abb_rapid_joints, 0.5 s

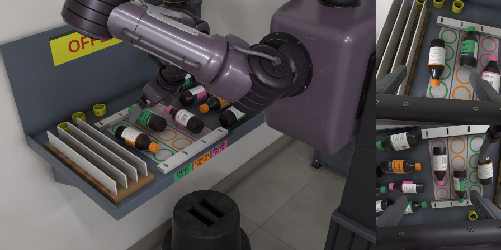R joints 128 3 -118 77 -75 43 161, 511 1 256, -3 0 -100, 1 100 0, 110. L joints 127 40 -127 137 -67 -24 8, 448 175 154, 57 7 -82, 12 -99 0, 110. Torso joints 770. Base. Camera -314 784 743, 59 -58 -56, -71 -70 -2
T_ROB_R: MoveAbsJ [127.6,2.8,-117.7,77.4,-74.6,43.4,161.3], vmax, fine, tool0;
T_ROB_R: g_MoveTo 110.0;
T_ROB_L: MoveAbsJ [127.0,39.8,-127.1,136.9,-67.3,-24.1,8.2], vmax, fine, tool0;
T_ROB_L: g_MoveTo 110.0;
Set_torso [769.6];
Set_base [0.0,0.0,0.0];

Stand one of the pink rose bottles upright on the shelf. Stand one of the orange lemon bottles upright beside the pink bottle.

T_ROB_R: MoveAbsJ [113.3,0.6,-121.0,72.6,-69.7,39.3,163.6], vmax, fine, tool0;
T_ROB_R: g_MoveTo 70.0;
T_ROB_L: MoveAbsJ [110.4,40.5,-126.8,132.0,-64.7,-38.4,3.4], vmax, fine, tool0;
T_ROB_L: g_MoveTo 58.3;
Set_torso [770.5];
Set_base [0.0,0.1,0.0];
